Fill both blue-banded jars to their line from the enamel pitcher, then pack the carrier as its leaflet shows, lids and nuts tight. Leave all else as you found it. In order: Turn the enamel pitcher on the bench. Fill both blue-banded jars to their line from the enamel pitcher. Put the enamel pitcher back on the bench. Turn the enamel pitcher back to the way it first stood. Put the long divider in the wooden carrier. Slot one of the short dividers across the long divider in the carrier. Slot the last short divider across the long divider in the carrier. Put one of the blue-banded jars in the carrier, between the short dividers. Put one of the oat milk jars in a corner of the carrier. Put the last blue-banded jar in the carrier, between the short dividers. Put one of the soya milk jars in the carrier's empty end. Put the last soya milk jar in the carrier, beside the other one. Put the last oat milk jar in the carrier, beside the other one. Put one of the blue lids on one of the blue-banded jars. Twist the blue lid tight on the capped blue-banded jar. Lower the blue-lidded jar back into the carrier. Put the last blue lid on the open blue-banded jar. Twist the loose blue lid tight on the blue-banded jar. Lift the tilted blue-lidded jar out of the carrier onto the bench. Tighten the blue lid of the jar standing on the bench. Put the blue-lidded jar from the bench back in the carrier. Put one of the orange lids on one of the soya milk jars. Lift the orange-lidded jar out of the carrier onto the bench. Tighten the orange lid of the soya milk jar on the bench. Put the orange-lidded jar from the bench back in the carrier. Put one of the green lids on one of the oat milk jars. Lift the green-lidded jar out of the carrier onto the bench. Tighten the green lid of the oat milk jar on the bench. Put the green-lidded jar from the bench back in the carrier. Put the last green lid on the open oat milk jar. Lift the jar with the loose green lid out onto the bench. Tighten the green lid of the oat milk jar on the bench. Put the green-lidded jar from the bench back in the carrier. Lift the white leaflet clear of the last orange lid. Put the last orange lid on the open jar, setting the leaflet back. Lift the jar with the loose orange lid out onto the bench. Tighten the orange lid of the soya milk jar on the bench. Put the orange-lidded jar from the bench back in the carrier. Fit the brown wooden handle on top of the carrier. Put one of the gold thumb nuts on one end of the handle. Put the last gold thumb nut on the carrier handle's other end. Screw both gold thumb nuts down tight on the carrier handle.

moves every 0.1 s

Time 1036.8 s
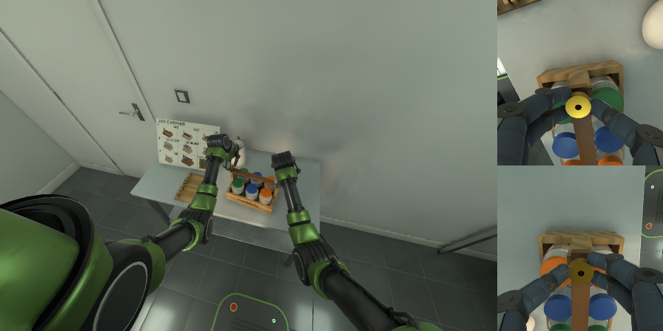C549 R538684384500600501473501404017t500482645i512516646m488516646e548641282 L479684408500600500558500581017t500517645i512483646m488483646e458642309 E515549

Rt500508497i500493498 Lt500491497i500507498m500507498
R501499498500503500500 L500498498500503500500
R501499498500521501500t500508498 L500498498500522500500
R501499498500542501500m500494498 L500498498500543500500
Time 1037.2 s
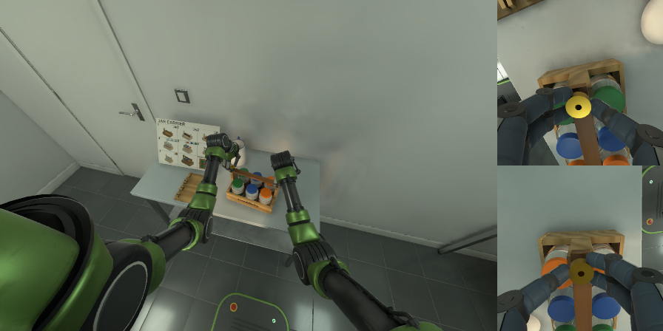C549 R538684384500600500462500408016t500482645i512515646m488516646e548640283 L479684408500600500567500574016t500517645i512484646m488484646e457642309 E515549

R501499498500559500500 L501498498500559500500
R501499498500565500500t500508497 L501498498501565499500
R501499498500566499500 L500498498500567499500
R501499498500566500500 L500498498500567499500
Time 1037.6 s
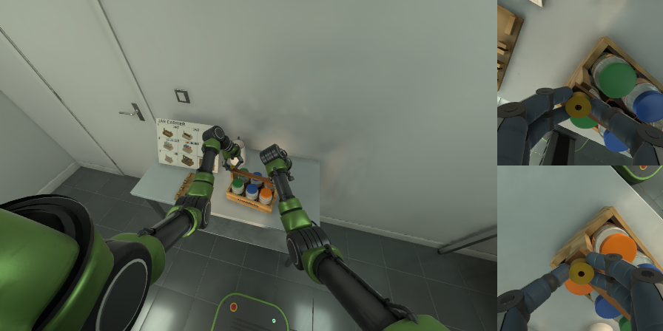C549 R538684384499600501409500459016t500483645i512515646m488516646e543634290 L480684408499600500600501508016t500517645i512484646m488484646e456635318 E515549

R501499498500567500500 L500498499500567499500
R501499498500563500500t500506498i500496499m500496499 L501498499500563499500t500494498i500504499m500504499
R501498498499545499500t500502500i500499500m500499500 L501497498499545499500t500498500i500501500m500501500
Rt500499500i500501500m500501500 L501497499499524500500t500501500i500499500m500499500
